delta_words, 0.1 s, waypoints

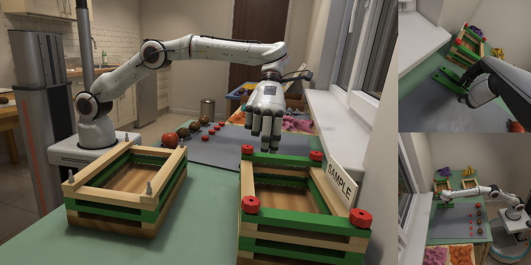R 225 273 701, 1 100 0, -31 0 -95, 29, tips 22 41 177, 33 92 178, 9 92 178, -14 57 94, -30 55 85. Base. Camera 347, 1 32 95, 100 -4 0

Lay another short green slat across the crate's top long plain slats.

R right 11 down 15 away 4 cw 1 close 1t500500500i500500500m500499500r500500500l500500500 B500500500
